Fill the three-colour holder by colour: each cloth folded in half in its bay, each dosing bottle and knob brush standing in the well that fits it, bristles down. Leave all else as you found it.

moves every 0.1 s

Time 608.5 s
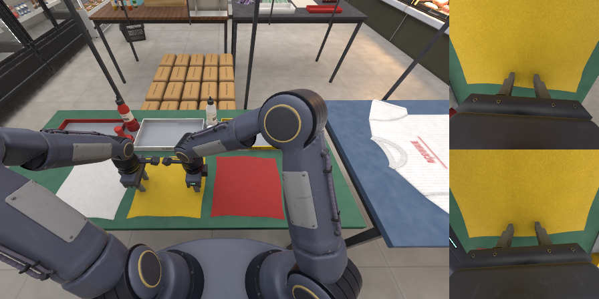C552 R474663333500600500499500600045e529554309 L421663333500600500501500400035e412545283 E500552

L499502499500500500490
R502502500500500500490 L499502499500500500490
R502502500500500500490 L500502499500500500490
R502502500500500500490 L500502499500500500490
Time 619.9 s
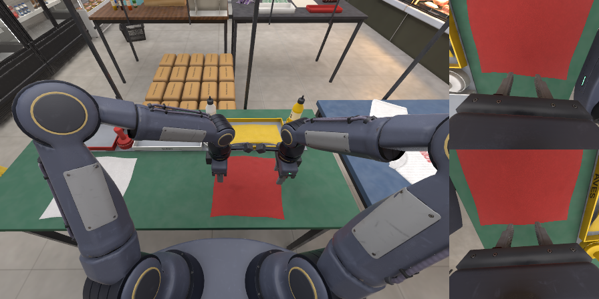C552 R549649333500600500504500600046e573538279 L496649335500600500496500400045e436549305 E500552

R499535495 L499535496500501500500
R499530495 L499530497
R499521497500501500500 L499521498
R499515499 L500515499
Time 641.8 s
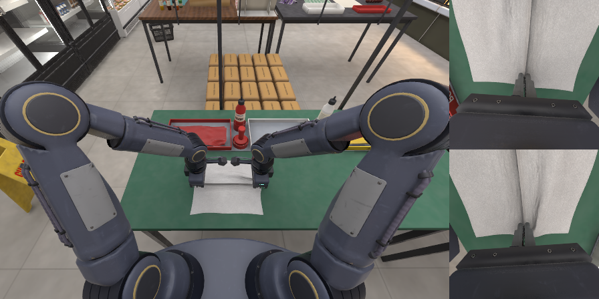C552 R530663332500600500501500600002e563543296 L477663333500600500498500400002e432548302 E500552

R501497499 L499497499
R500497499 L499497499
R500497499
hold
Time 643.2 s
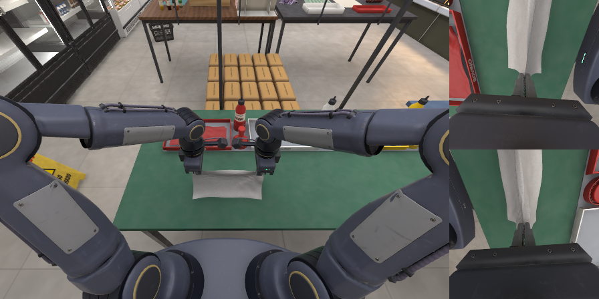C552 R530637332500600501502499600002e570537278 L477637333500600501498501400002e427540286 E500552

R513454512508500500500 L513453512508499500500
R521466521513500500500 L521466520513499500500
R527482527516499499500 L527482525516499500500
R530494531518499499500 L530494529518499500500
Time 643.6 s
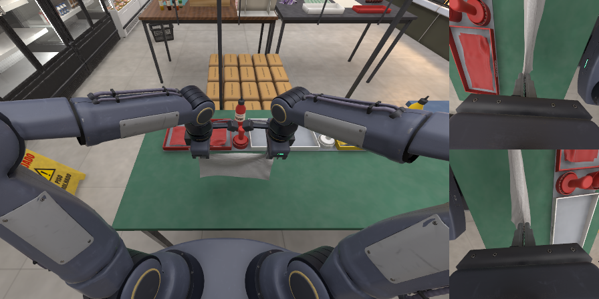C552 R538623341500599517501483599002e575536268 L485623341500599517499517401002e429539283 E500552

R530500530519500500500 L529499529519499500500
R529501528519500500500 L528502527519500500500
R527501526517499500500 L526502524517500499500
R522501521514499499500 L521502520514500499500
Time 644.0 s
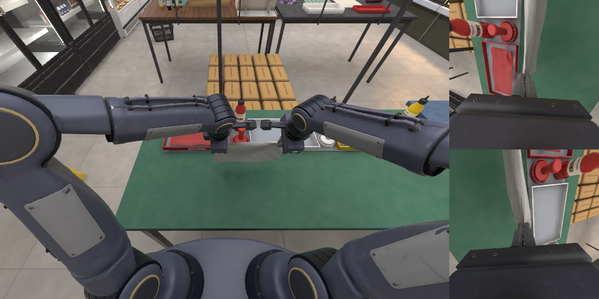C552 R550623353499591542500458591002e577536263 L497623353500591541500541409002e437539289 E500552

R515501514510500499500 L514501514510500500500
R507500506 L506501507506500500500
R502499502502500500500 L502500501
hold
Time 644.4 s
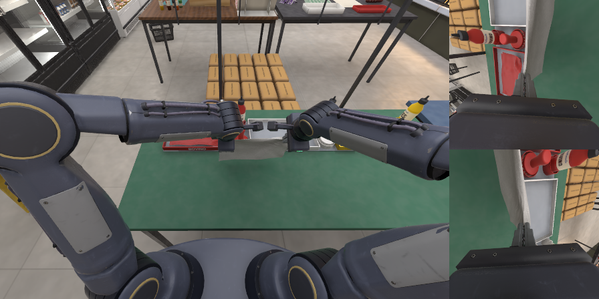C552 R554623357500587550500450587002e577536262 L501623357500587550500550413002e441539290 E500552

R500499499
hold
hold
L498500499
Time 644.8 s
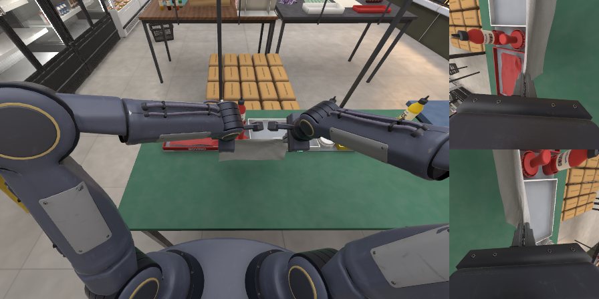C552 R554623357500587550500450587002e577536262 L501623357500587550500550413002e441539290 E500552

hold
hold
hold
hold
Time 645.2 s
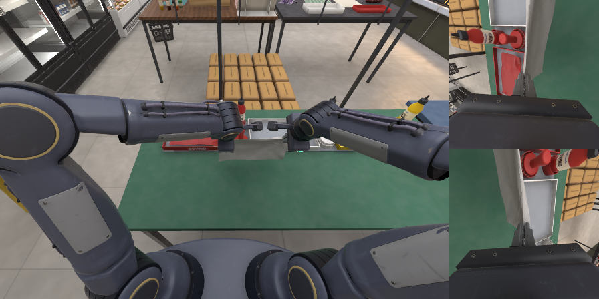C552 R554623357499587550500450587002e577536262 L501624357500587550500550413002e441539290 E500552

hold
hold
hold
B500496500
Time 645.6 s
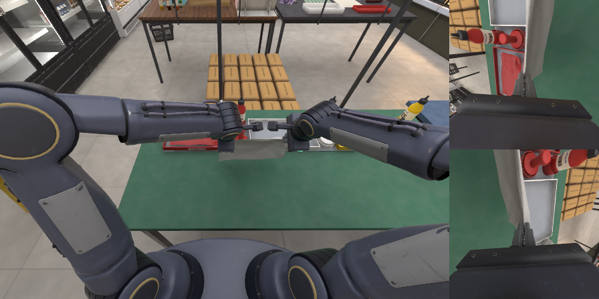C552 R554623357499587550500450587002e577536262 L501624357500587550500550413002e441539290 E500552

B500485500
B500470500
B500455499
B500445499
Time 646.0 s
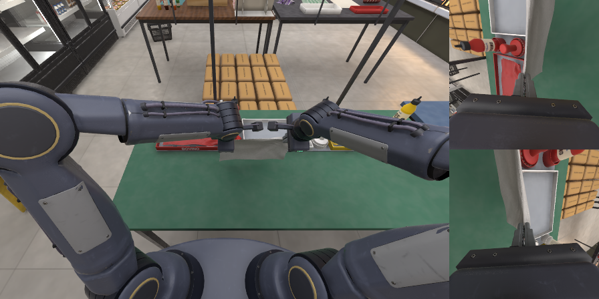C552 R555623357500587550499450587002e579536262 L502624357501587550500550413002e442539290 E500552

B500441499
B500444499
B499451499
B499463499
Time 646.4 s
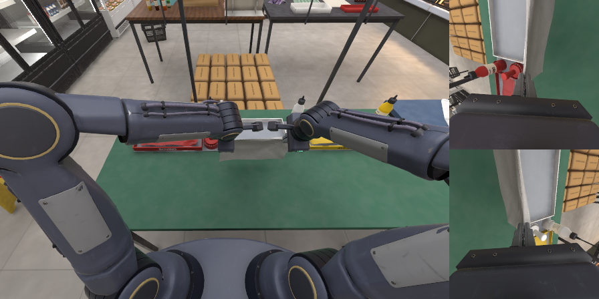C552 R554624357499587550500450587002e576536262 L501624357500587550500550413002e440539290 E500552

B500478500
hold
hold
hold
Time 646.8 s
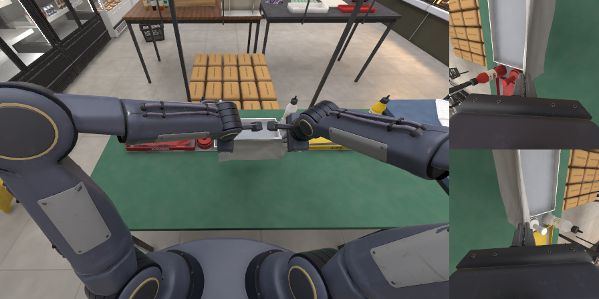C552 R554623357500587550500450587002e577536262 L500624357500587550500550413002e440539290 E500552

hold
hold
hold
hold
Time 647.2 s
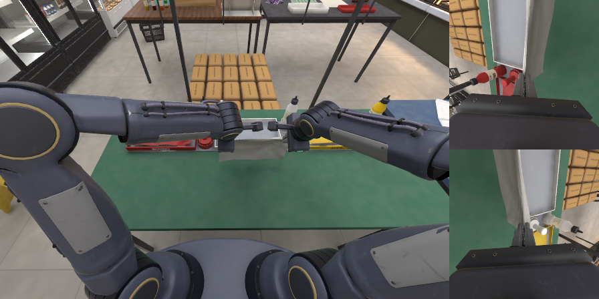C552 R554623357499587550500450587002e577536262 L501624357500587550500550413002e440539290 E500552

hold
hold
hold
hold
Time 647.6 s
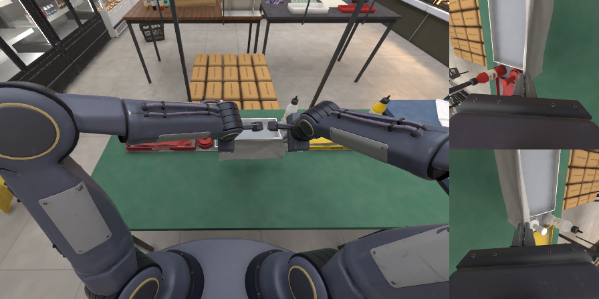C552 R554623357500587550500450587002e577536262 L501624357500587550500550413002e441539290 E500552

hold
hold
hold
hold
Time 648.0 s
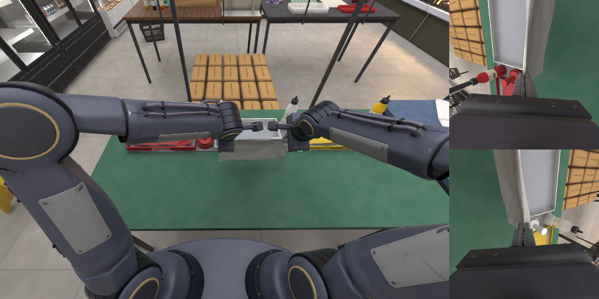C552 R554623357500587550500450587002e577536262 L501624357500587550500550413002e441539290 E500552

hold
hold
hold
R499494509 L499494509
R499489521 L499489521
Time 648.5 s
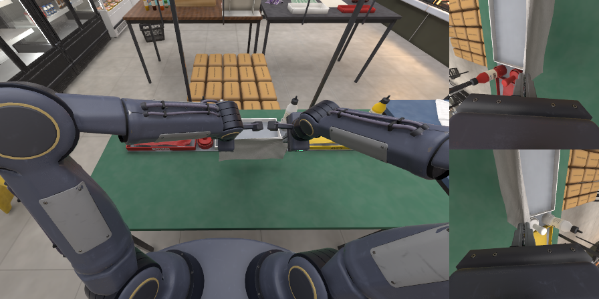C552 R554623358499587550500450587002e577536263 L501623358500587550500550413002e441539291 E500552

R499490536 L499490536
R499493548 L499493548
R499497554 L498496554
R499498555 L498498556
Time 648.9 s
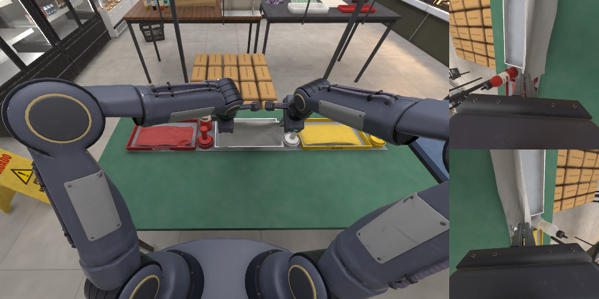C552 R554620377500587549500451587002e575538278 L501620376500587549500549413002e443544300 E500552

R499498555 L498498556
R499499554 L498499554
R499502553 L498502553
R500506548 L499507548
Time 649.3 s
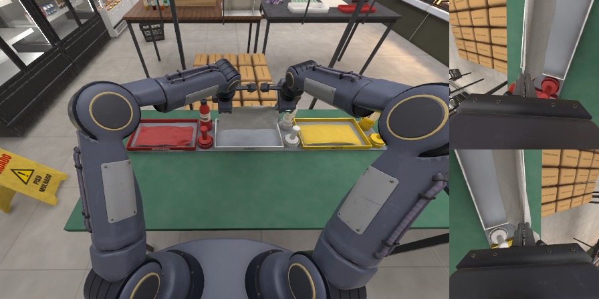C552 R553620400499587549500451587002e571546298 L500620399500587549500549413002e449555313 E500552

R500511543 L499511544
R500517539 L499517539
R499527526 L499527526
R499533509 L499533510
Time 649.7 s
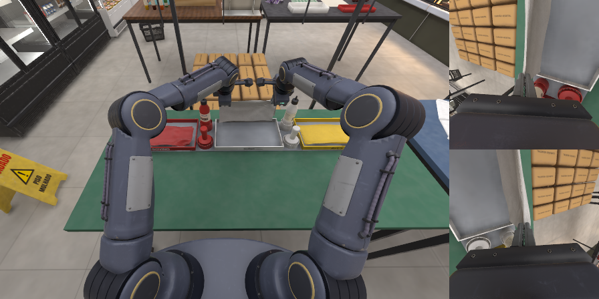C552 R553628415499587549500451587002e568557311 L500628415500587549500549413002e455566322 E500552

R500533490 L500533491
R501529477 L500529477
R501523468 L500524467e492488492
R500521465 L500521465e493488491
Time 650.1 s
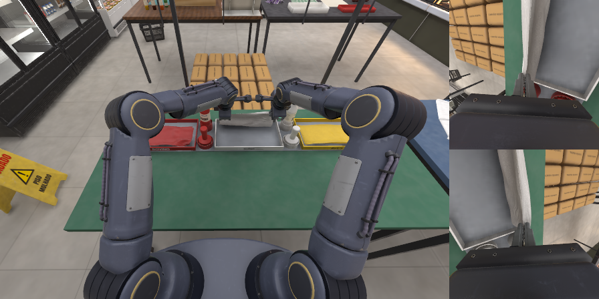C552 R553641408500587550500450587002e569555310 L500641408500586550500550414002e453564321 E500552

R500519467 L499519468
R500519471 L499519471
R500519474 L500520474
R500520476 L500520476
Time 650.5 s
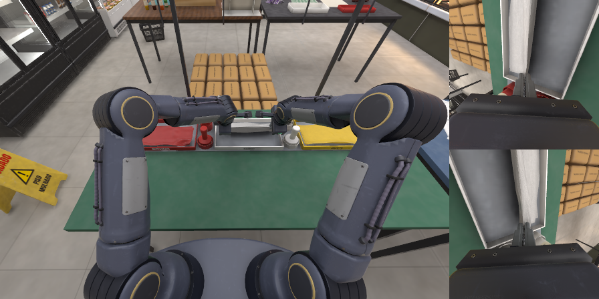C552 R554649396500587550500450587002e568551306 L500649396500587550500550413002e452560318 E500552

R500520478 L499520477
R500520478 L499520478
R500518480 L499518480
R500515483 L499515483
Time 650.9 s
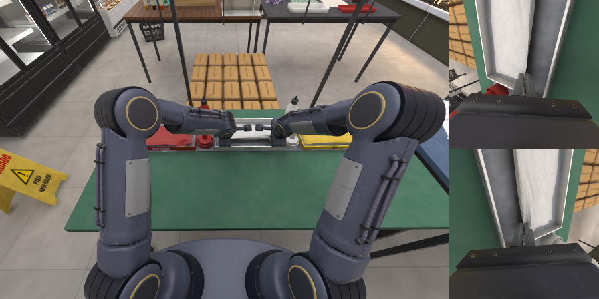C552 R554658388499587550500450587002e565550305 L500658387500587550500550413002e455558316 E500552

R500509489 L499509489
hold
hold
hold
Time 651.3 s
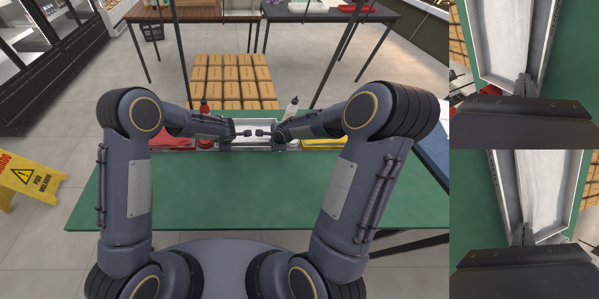C552 R554660385499587550500450587002e564550305 L500660385500587550500550413002e456558316 E500552

R500499500500500500514 L500499499500499500514
hold
R500499499
hold
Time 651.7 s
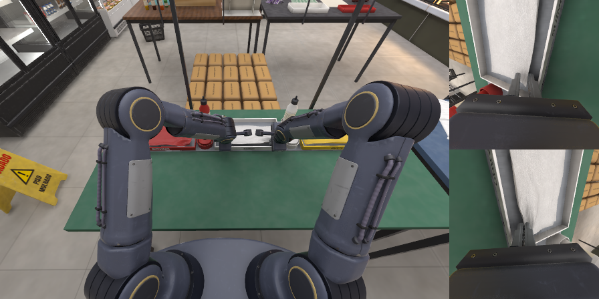C552 R554660385499587549500451587006e564550305 L500660385500587550501550413016e456558316 E500552

hold
hold
hold
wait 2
R499490493 L500491493
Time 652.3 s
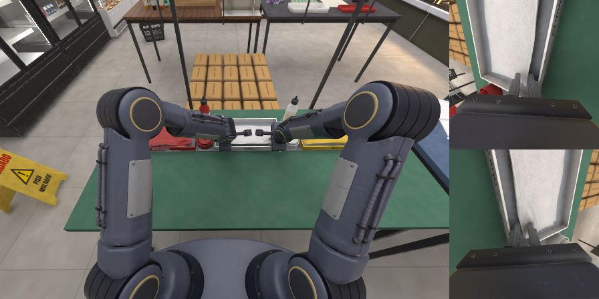C552 R554660385500587550500450587016e564550305 L500660385500587550501550413016e457558315 E500552

R499480488 L500481488
R499469484 L500471484
R500466483500501500540 L499468484499500500540
R500461482499504502540 L500462482498498498540
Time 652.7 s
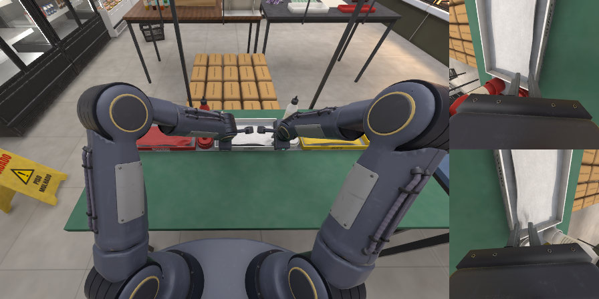C552 R554650380500587550500450587016e567544296 L500650380500587550501550413016e453552310 E500552

R499458482498508504540 L500456481496495496540
R499463486496513507540 L500458484494492493540
R499473491495516509540 L500466489492489491540
R500479494494517509533 L500471492491487490534
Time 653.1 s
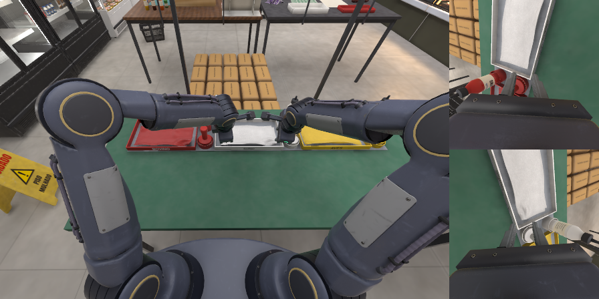C552 R554635374500589545519455587042e571539284 L500634374503590543515542410040e445546303 E500552

R500480494495517509500 L501472491490487489500
R499479494495517509500 L501471491490487489500
R499479494495517509500 L502471491490487489500
R499479494495516509500 L502472491491487490500
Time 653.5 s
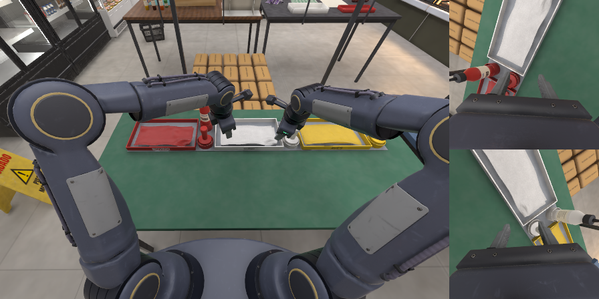C552 R553627372498592539545466582060e571538280 L501622370510595531537525410060e441545300 E500552

R499479493495517510500 L501471491491487489500
R499479493495517509500 L501472491491488490500
R499479494495517509500 L501474492491489490500
R499480494495517509500 L501480494493491492500
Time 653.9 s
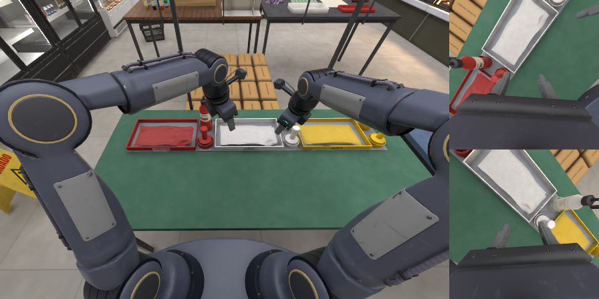C552 R553618369494594533568480570060e572537277 L502611367520596521555507417060e438544297 E500552

R499479494495517509500 L500485496495493495500
R499479494495516509500 L500492497497497497500
R499480494495515509500 L500497498499499499500
R499485495496512507500
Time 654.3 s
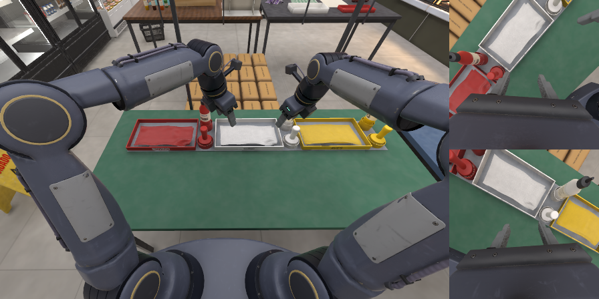C552 R553610367489595528585495553060e572537275 L502607366524596517560500420060e437543297 E500552

R499489496497509505500
R499493498
hold
R499500499500500500500 L500499499
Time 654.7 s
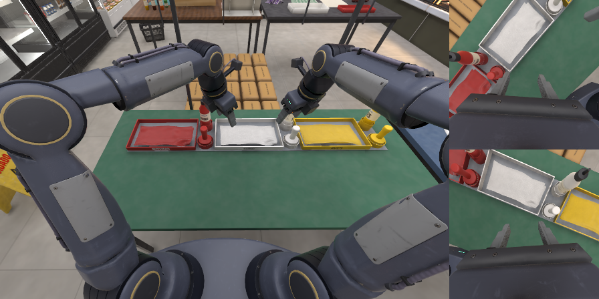C552 R553607366487596526589500546060e572536275 L502607366524596518560500420060e437543297 E500552

hold
hold
R500499499
hold
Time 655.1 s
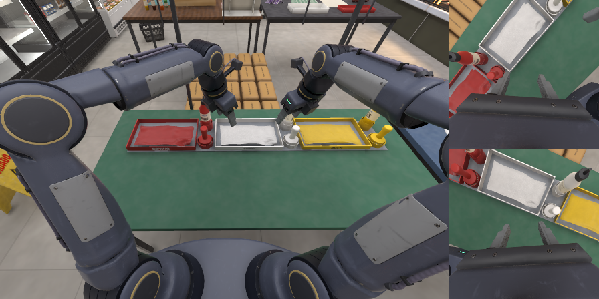C552 R553607366486596526589500546060e572536275 L502607366524596518560500420060e437543297 E500552

hold
hold
hold
hold
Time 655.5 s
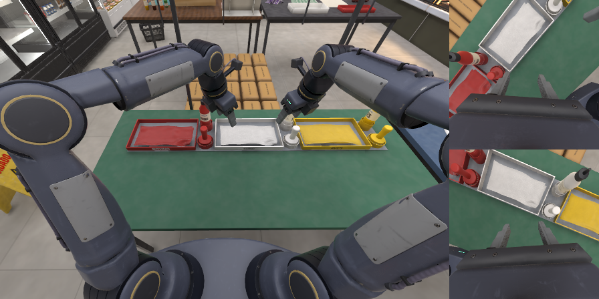C552 R553607366487596526589500546060e572536275 L502607366524596518560500420060e437543297 E500552

done
